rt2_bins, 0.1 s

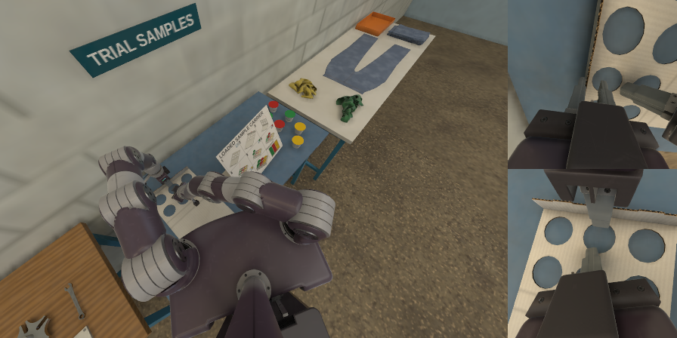R 452 292 21, 43 51 -75, 77 -64 0, 0. L 521 328 41, -1 1 -100, -86 -50 0, 26. Base. Camera 2 -19 919, 46 -14 -88, -30 -95 0

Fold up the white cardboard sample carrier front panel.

0 128 128 128 128 128 128 255 131 129 124 128 128 128 184 128 128 128
